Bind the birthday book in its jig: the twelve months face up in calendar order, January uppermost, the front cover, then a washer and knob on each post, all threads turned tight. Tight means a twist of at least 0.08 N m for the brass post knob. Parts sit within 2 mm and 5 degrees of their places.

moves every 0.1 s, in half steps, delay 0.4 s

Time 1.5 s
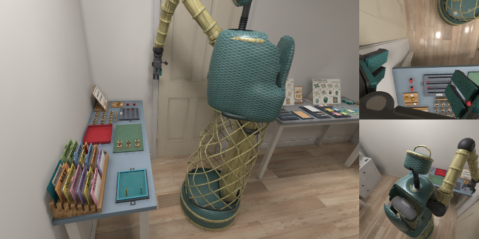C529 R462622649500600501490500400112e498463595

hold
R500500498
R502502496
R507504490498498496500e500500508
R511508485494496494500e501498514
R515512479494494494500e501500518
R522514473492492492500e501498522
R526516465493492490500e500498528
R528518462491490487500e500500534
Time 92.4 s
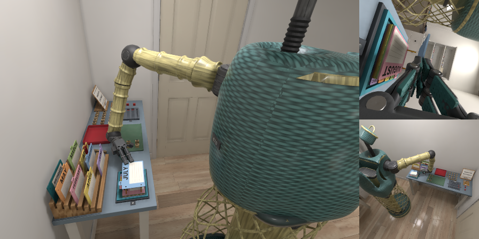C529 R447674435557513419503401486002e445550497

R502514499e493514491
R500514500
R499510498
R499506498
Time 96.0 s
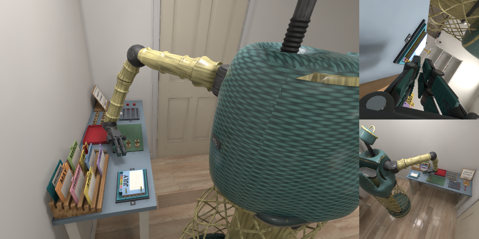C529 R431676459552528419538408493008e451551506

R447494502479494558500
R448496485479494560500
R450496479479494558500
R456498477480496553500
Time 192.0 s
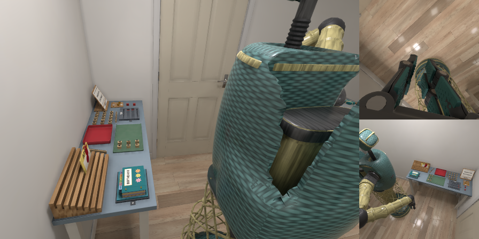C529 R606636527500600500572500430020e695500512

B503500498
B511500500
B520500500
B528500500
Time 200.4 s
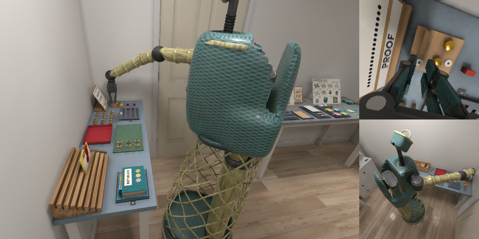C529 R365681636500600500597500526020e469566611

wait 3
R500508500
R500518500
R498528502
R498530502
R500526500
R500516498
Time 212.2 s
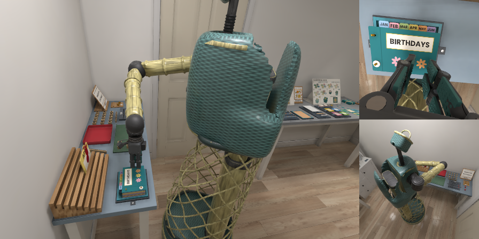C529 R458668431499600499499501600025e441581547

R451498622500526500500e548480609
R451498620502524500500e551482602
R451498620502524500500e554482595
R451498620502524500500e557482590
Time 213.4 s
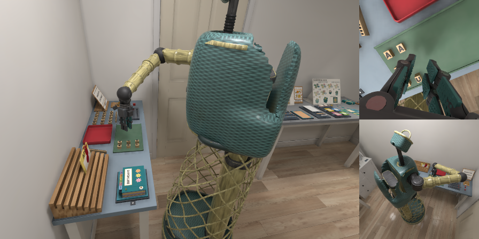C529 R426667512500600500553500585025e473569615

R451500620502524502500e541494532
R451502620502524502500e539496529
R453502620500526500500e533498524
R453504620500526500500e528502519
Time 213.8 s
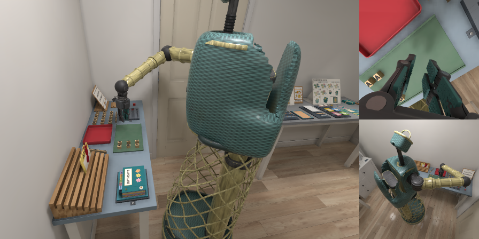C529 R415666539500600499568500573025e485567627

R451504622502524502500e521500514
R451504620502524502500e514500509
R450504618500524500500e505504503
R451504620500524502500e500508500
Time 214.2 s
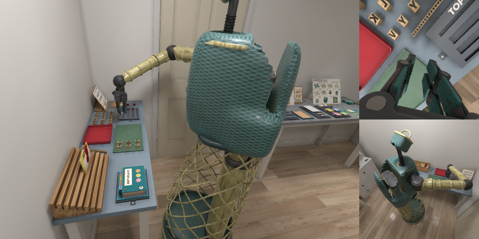C529 R404667565500600499581500559025e494566633

R451504620502524502500e497508496
R454506613502524502500e486510491
R455508609502522502500e483514487
R459514598502518502500e476520482
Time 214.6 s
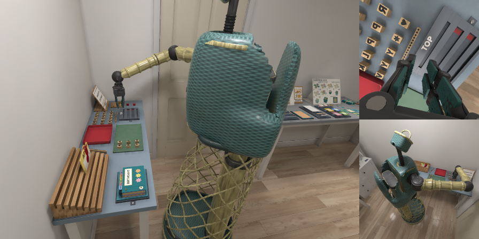C529 R393668592501600499590500543025e497567635

R465520587502514502500e473522479
R470528571502510502500e475524477
R473534560502508502500e474528475
R477536548502506502500
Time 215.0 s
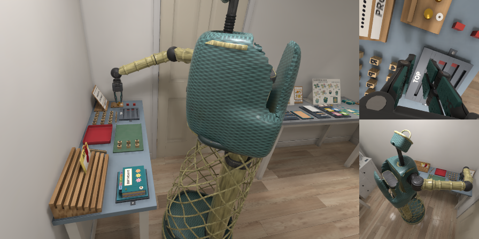C529 R383670618500600499596500526025e495569634

R481534538
R488530523
R494522509
R496514501502500500500
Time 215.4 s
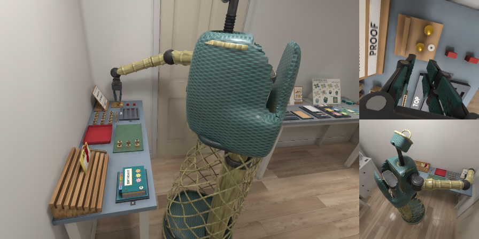C529 R377675635500600499598500518025e489575628

R500508498
R500504498
hold
hold
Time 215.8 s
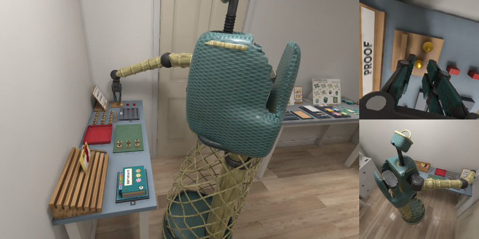C529 R374682642500600500599500516025e484579624

hold
hold
hold
R499498496
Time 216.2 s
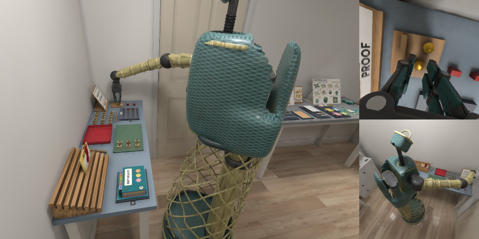C529 R374683642500600500599500516025e484580623

hold
hold
R502498500
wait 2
R502508498
R502520498
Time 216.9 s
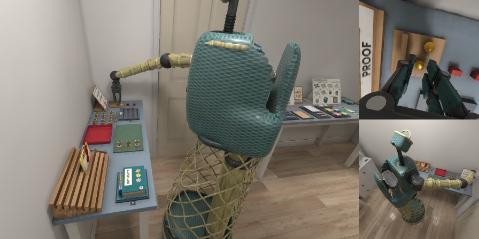C529 R373683641500600500599500516025e484580623

R502526498
R502524498
R502516498
R500508500
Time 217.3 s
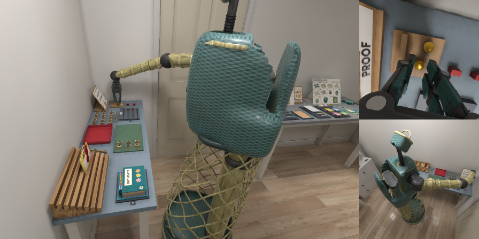C529 R374684641500600500599500516025e484580623

R500502500
hold
R502500500500500500475
hold
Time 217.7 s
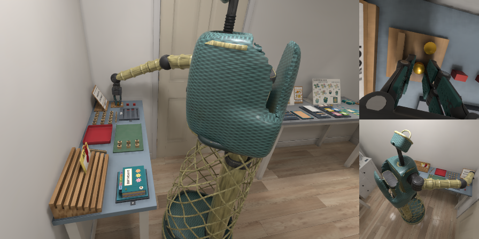C529 R374689641500600500599500516025e483583621

hold
hold
hold
hold
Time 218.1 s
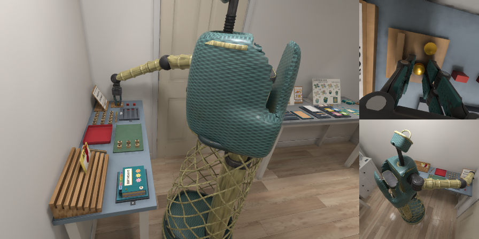C529 R374689641500600500599500516025e483583621

R501488496e507500507
R501474494500498500500
R502454491500496500500
R504438487500494500500
R505426487500494500500
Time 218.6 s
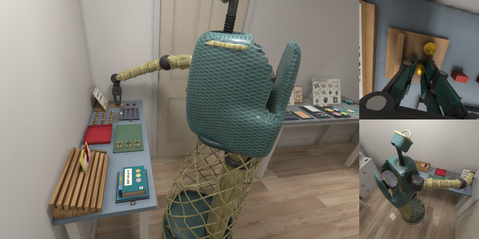C529 R374689641500600500599500516018e483583621

R507424482498494500500e526460527
R511430473498490500500e528466527
R514440460500486498500e523464522
R525454440500480498500e525470523
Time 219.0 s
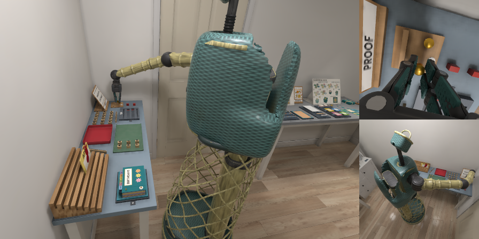C529 R375679639500600501598500520018e486578625

R532466416500472498500e529474523
R542476396500466498500e529478521
R546482383498462498500e522482516
R547490380498460498500e519486513
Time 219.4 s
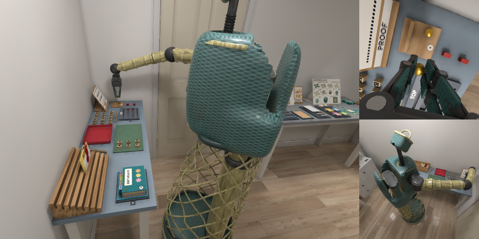C529 R378665633500600501596500528018e491569631

R549490380500460498500e512490508
R547488378500460498500e505490503
R546488376498460498500e493488497
R548490374498460498500e486492493
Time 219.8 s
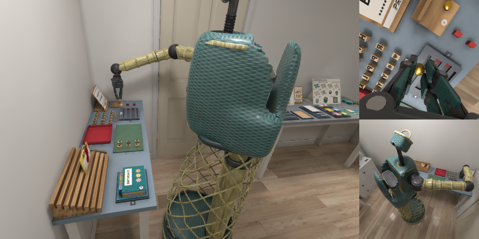C529 R387660610499600501585500552018e498564636

R548492376500460498500e484498489
R549492378500460498500e476500484
R549494378500460498500e469498480
R548498376500460498500e465500477
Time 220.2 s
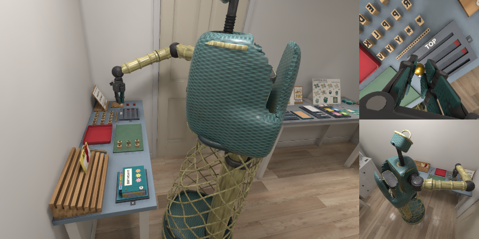C529 R397658584499600500566500575018e499561637

R546496376498462500500e460496471
R548498376498460500500e454504464
R549498378500460500500e449502459
R549500378500460498500e443504452
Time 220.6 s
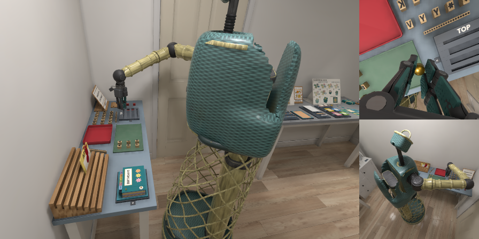C529 R408656557500600501541499591018e494561634

R547500378500460498500e443504450
R547500380500462498500e442508444
R549500380500462500500e437510433
R549500378498460500500e436510425
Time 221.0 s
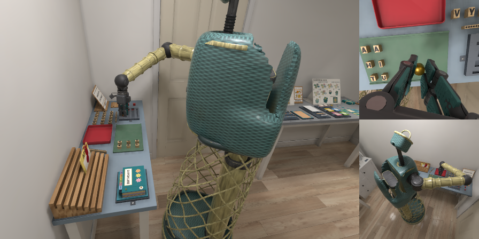C529 R419656530499600501512499599018e484561627

R547502378498460500500e437510423
R549502378500460498500e435510413
R547502380500462498500e438512406
R547504380498462500500e443516401
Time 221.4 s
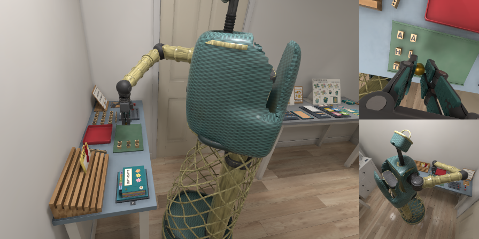C529 R429656504500600501482499598018e470562613

R549504378498460500500e446516395
R549504380500460500500e449514388
R547504380500462500500e454514385
R549504380498462500500e460510384
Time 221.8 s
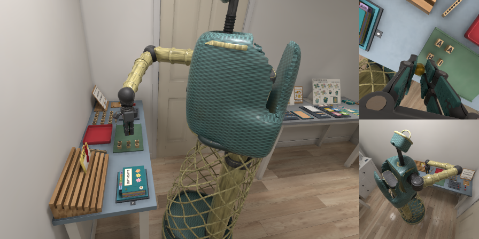C529 R439656477500600501453500588018e456564594

R547504380498462500500e467512378
R548506382500462500500e473514377
R546506385500464500500e481516377
R542510394498468500500e488516392
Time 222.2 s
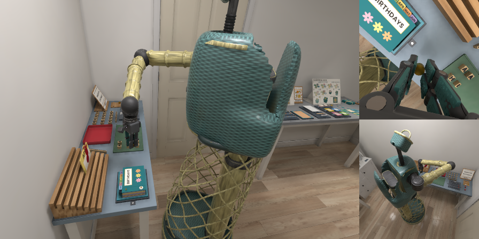C529 R450658451500600501429499571018e445567569

R538512405498472500500e494514401
R535518420498480500500e499518416
R531522431498486500500e503520426
R523524442498490500500e506524440
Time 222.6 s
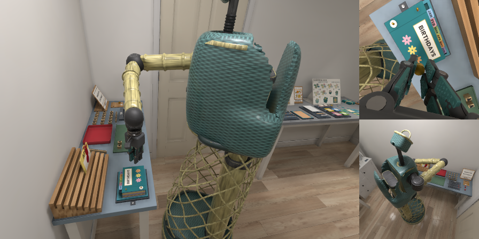C529 R460659425500600501412499548018e439570542

R517524454500494500500
R512524471
R507520486
R501512496498500500500
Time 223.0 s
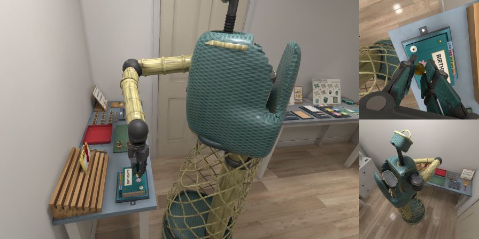C529 R467664408500600500406500535018e438574522

R500506500
hold
hold
R500500500
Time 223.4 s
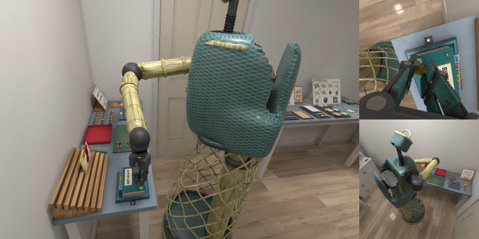C529 R470668402500600501406500533018e439577514

hold
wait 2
R500500502
hold
hold
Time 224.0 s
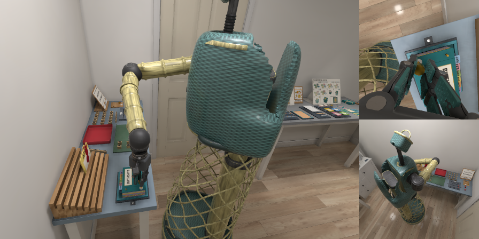C529 R469669402500600500406500533018e439577514

hold
R502508500
R502514500e502514502
R502520500e503518504
R500524500e504518499
R500520500e502510500
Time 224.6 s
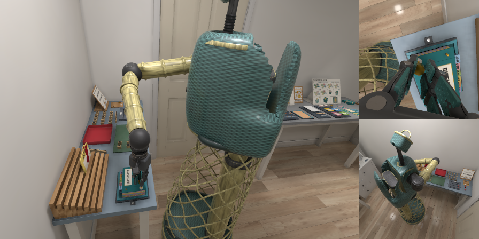C529 R469669402500600500406500533018e439577514

R500512500
hold
hold
R502500500
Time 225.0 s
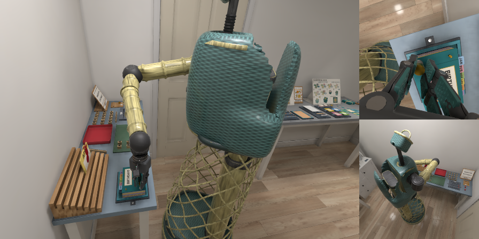C529 R470673402500600500406500533018e440581514

hold
hold
hold
R500502500
R500506500
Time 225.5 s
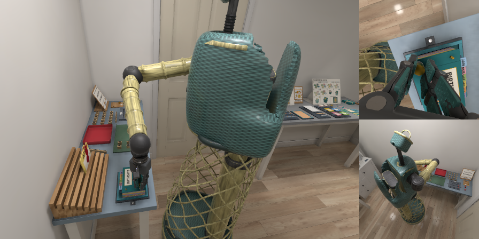C529 R470675402500600500406500533018e440581514

R500508500
R500508500
R500506500
hold
R500502500
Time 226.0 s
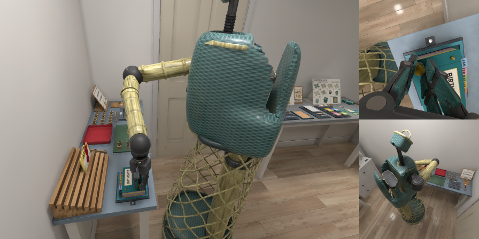C529 R470676402500600500406500533018e440582513

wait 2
R500502500500530500500e504518507
R500502500500564500500e507532513
R500502500500586500500e509540514
R500502500500598500500e511544514
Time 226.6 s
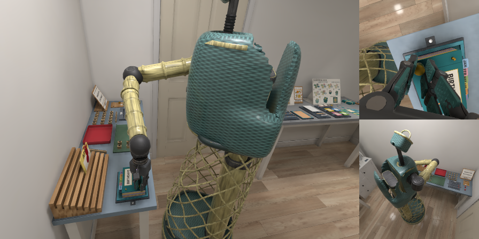C529 R470677402500600500406500533018e440582513

R500502500500604500500e513550516
R500502500500604500500e515552515
R498502500500606500500e517554515
R498502500500608500500e519554514
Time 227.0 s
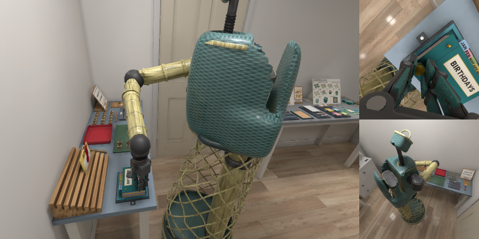C529 R470677402500600500433500574018e442587515

R498502500500608500500e521556514
R498502500500608500500e525560513
R498502500500610500500e527560513
R498502500500610500500e529560512
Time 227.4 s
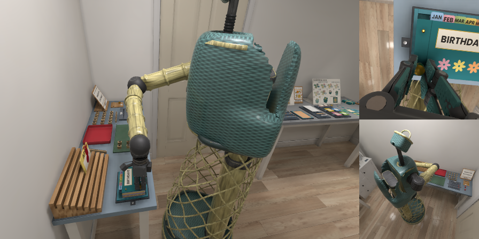C529 R470677402500600500506500600018e445598518

R498502500500610500500e535566509
R498502500500608500500e538566507
R498502500500608500500e542566504
R498502500500610500500e545568501
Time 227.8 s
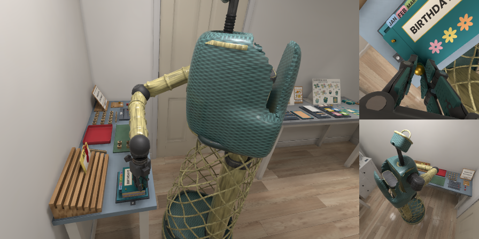C529 R470677402500600500578500563018e450611521

R498502500500614500500e551572498
R498502500500616500500e556574495
R498502500500614500500e562572492
R498504500500614500500e565570487
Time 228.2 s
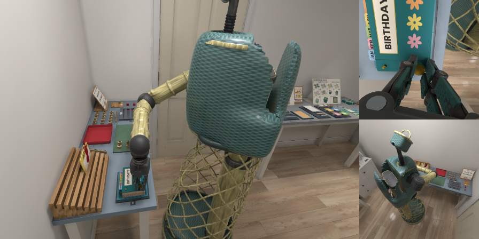C529 R470677402500600500599500486018e458625522

R498504500500614500500e570570484
R498504500500614500500e575570479
R498504500500612500500e578564474
R498504500500600500500
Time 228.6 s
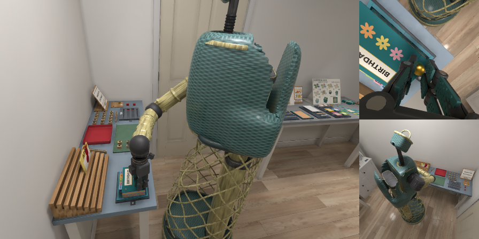C529 R470677402500600500553500415018e470641521

R498504500500592500500e536526487
R498504500500580500500e507506496
R498504500500566500500e481488508
R498504500500544500500e474482511
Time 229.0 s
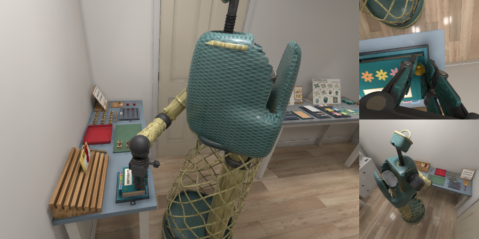C529 R470677402500600500472500404018e486655516

R498504500500518500500
hold
hold
R498504500500500500510
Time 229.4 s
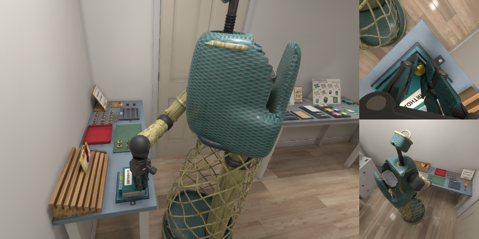C529 R470677402500600500426500433018e489657515

R498504500500500500506
hold
hold
R502498500500492500500
R502498500500466500500
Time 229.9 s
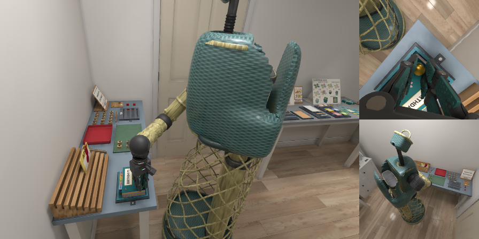C529 R470677402500600500422500437019e487656516

R500500498500436500500e454462515
R498500498500414500500e442450518
R500498500500398500500e433438520
R500498500500392500500e432432518
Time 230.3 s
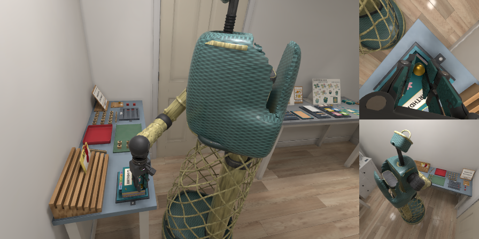C529 R470677402500600500424500435024e487656516

R500498500500390498500e436430515
R500498500500390498500e441430510
R500498500500390498500e446430507
R500498500500390498500e450432504
